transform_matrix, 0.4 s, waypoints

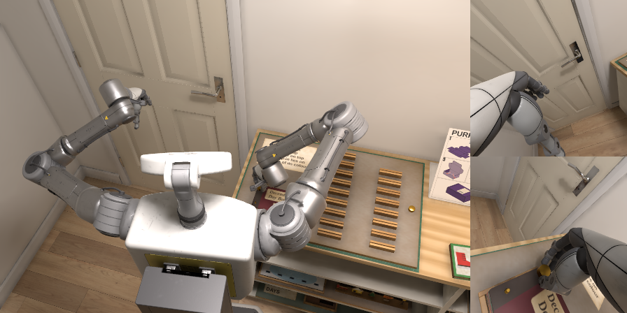R 519 -105 93, 0 0 -100, 88 47 0, 19, tips 16 33 134, 26 68 135, 7 67 134, -11 44 69. L 585 337 397, 0 0 -100, -100 0 0, 104, tips 9 10 133, 25 -112 135, 7 -113 135, -11 -113 131. Base. Camera -467 -243 1523, 61 14 -78, 15 -99 -6
right matrix: -0.470 0.883 0.002 0.519 0.883 0.470 -0.004 -0.105 -0.004 0.000 -1.000 0.093; gripper: 0.019; thumb: 0.016 0.033 0.134; index: 0.026 0.068 0.135; middle: 0.007 0.067 0.134; ring: -0.011 0.044 0.069
left matrix: 0.001 -1.000 -0.002 0.585 -1.000 -0.001 -0.002 0.337 0.002 0.002 -1.000 0.397; gripper: 0.104; thumb: 0.009 0.010 0.133; index: 0.025 -0.112 0.135; middle: 0.007 -0.113 0.135; ring: -0.011 -0.113 0.131
base: 0.000 0.000 0.000

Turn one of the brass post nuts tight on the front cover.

right matrix: 0.093 0.996 0.001 0.518 0.996 -0.093 -0.004 -0.104 -0.004 0.001 -1.000 0.092; gripper: 0.003; thumb: 0.017 0.044 0.131; index: 0.025 0.062 0.134; middle: 0.007 0.064 0.134; ring: -0.011 0.044 0.064
left matrix: 0.001 -1.000 -0.002 0.585 -1.000 -0.001 -0.001 0.336 0.000 0.002 -1.000 0.397
